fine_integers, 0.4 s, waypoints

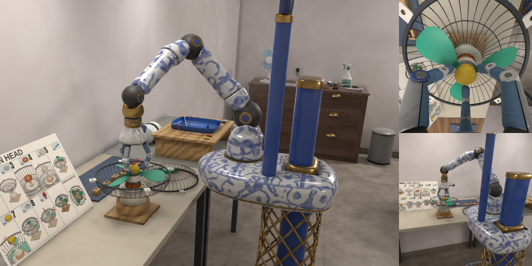R 395 310 169, 0 0 -100, -88 47 0, 52, tips 0 -34 147, 30 17 147, -29 17 146. Base. Camera -200 1497 682, 28 -92 -28, -95 -30 4
39510,31002,16881,-16162,26909,-48,5188,0,-3362,14668,2978,1672,14657,-2934,1728,14622,0,0,0

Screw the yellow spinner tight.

39519,30971,16886,-20868,23448,-47,4252,0,-2753,14667,2569,1474,14657,-2634,1528,14622,-3,3,0
